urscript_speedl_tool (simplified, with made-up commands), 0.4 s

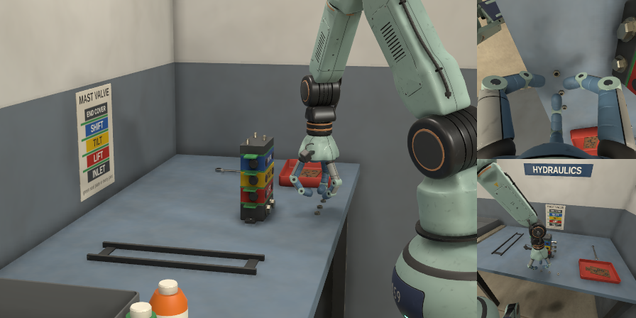R 188 459 1652, 0 100 0, -57 0 82, 29, tips 0 -28 133, 17 10 133, -18 10 133. Base. Camera 505, 0 22 98, 100 0 0

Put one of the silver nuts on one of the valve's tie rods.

speedl(in_tool([-0.001, 0.001, 0.002, 0.01, 0.00, 0.02]), a=5)
rq_move(220)
set_thumb([0.000, 0.010, -0.003])
set_index([-0.004, -0.002, -0.002])
set_middle([0.007, -0.002, -0.002])
set_base([0.000, 0.000, 0.000])
